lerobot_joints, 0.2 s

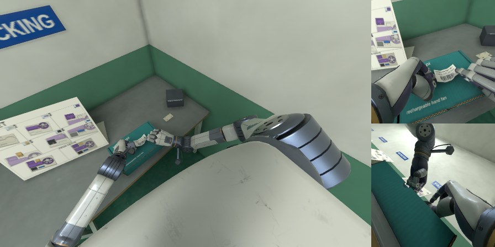R joints 22 38 -76 79 -137 -55 153, 488 -68 893, 80 53 -26, -1 46 89, 0, tips 16 37 124, 16 57 125, 7 44 67, -10 42 59, -22 40 54. L joints 20 27 -58 105 1 -55 83, 494 9 874, 11 -46 -88, -99 -13 -6, 0, tips 21 -44 80, 18 -43 122, 6 -44 74, -10 -40 66, -22 -39 60. Torso joints 818. Base. Camera 107 -42 1517, 45 -33 -83, -60 -80 0
{"right_j1.pos": 21.8, "right_j2.pos": 37.8, "right_j3.pos": -75.8, "right_j4.pos": 78.9, "right_j5.pos": -136.9, "right_j6.pos": -55.4, "right_j7.pos": 152.8, "right_grip.pos": 0, "right_thumb_x.pos": 15.6, "right_thumb_y.pos": 37.3, "right_thumb_z.pos": 123.8, "right_index_x.pos": 16.4, "right_index_y.pos": 56.5, "right_index_z.pos": 124.9, "right_middle_x.pos": 6.6, "right_middle_y.pos": 43.8, "right_middle_z.pos": 67.4, "right_ring_x.pos": -9.8, "right_ring_y.pos": 41.7, "right_ring_z.pos": 59.1, "right_little_x.pos": -21.6, "right_little_y.pos": 40.5, "right_little_z.pos": 54.0, "left_j1.pos": 20.5, "left_j2.pos": 27.2, "left_j3.pos": -57.6, "left_j4.pos": 105.5, "left_j5.pos": 0.5, "left_j6.pos": -54.8, "left_j7.pos": 83.3, "left_grip.pos": 0, "left_thumb_x.pos": 21.1, "left_thumb_y.pos": -44.2, "left_thumb_z.pos": 80.1, "left_index_x.pos": 18.3, "left_index_y.pos": -43.1, "left_index_z.pos": 122.4, "left_middle_x.pos": 6.0, "left_middle_y.pos": -43.7, "left_middle_z.pos": 74.2, "left_ring_x.pos": -10.3, "left_ring_y.pos": -39.9, "left_ring_z.pos": 66.1, "left_little_x.pos": -22.5, "left_little_y.pos": -38.9, "left_little_z.pos": 59.6, "t1.pos": 818.1, "forward.pos": 0.0, "left.pos": 0.0, "turn_left.pos": 0.0}

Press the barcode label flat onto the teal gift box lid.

{"right_j1.pos": 21.8, "right_j2.pos": 37.8, "right_j3.pos": -75.8, "right_j4.pos": 78.9, "right_j5.pos": -136.9, "right_j6.pos": -55.4, "right_j7.pos": 152.8, "right_grip.pos": 0, "right_thumb_x.pos": 16.6, "right_thumb_y.pos": 38.3, "right_thumb_z.pos": 123.8, "right_index_x.pos": 16.4, "right_index_y.pos": 56.7, "right_index_z.pos": 124.9, "right_middle_x.pos": 6.6, "right_middle_y.pos": 43.8, "right_middle_z.pos": 67.0, "right_ring_x.pos": -10.0, "right_ring_y.pos": 41.6, "right_ring_z.pos": 58.1, "right_little_x.pos": -21.3, "right_little_y.pos": 40.5, "right_little_z.pos": 54.2, "left_j1.pos": 20.3, "left_j2.pos": 27.1, "left_j3.pos": -57.8, "left_j4.pos": 105.1, "left_j5.pos": 0.6, "left_j6.pos": -54.7, "left_j7.pos": 83.3, "left_grip.pos": 0, "left_thumb_x.pos": 21.1, "left_thumb_y.pos": -44.3, "left_thumb_z.pos": 79.9, "left_index_x.pos": 19.2, "left_index_y.pos": -37.5, "left_index_z.pos": 119.6, "left_middle_x.pos": 6.0, "left_middle_y.pos": -43.7, "left_middle_z.pos": 74.2, "left_ring_x.pos": -10.2, "left_ring_y.pos": -39.7, "left_ring_z.pos": 66.6, "left_little_x.pos": -22.4, "left_little_y.pos": -38.8, "left_little_z.pos": 60.4, "t1.pos": 817.8, "forward.pos": 0.0, "left.pos": 0.1, "turn_left.pos": 0.0}
